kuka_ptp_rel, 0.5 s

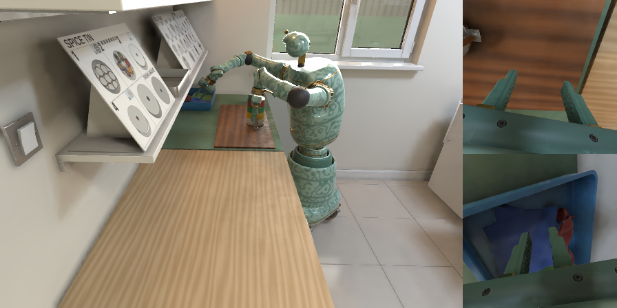R joints 128 49 -117 91 -132 73 -49, 705 -350 86, 55 -21 -81, 81 -13 58, 26. L joints 126 50 -91 128 136 -112 94, 461 185 132, 13 0 -99, 34 94 4, 64. Torso joints 152. Base. Camera 830 1580 676, -16 -87 -47, -99 17 2

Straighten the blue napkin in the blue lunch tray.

R: PTP_REL {A1 -1.88, A2 -10.42, A3 -4.48, A4 -13.40, A5 8.05, A6 8.74, A7 -16.63}
R: GRIP(41.6)
